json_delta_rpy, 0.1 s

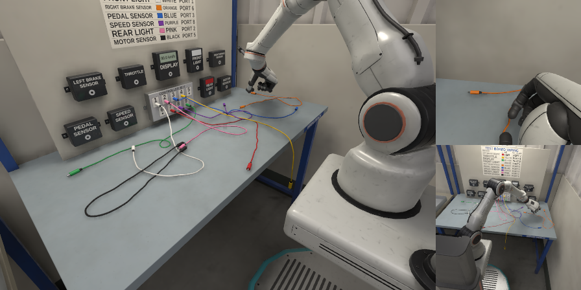R 678 -482 74, 43 -14 -89, -29 -96 1, 15, tips 24 41 155, 24 92 157, 9 62 105, -14 58 93, -30 56 84. Base. Camera 85 503 422, 57 -64 -52, -76 -65 -2

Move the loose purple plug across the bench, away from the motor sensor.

{"arm": {"position": {"x": 13.1, "y": 22.5, "z": -0.2}, "rotation": {"roll": -0.3, "pitch": -0.7, "yaw": -0.6}}}
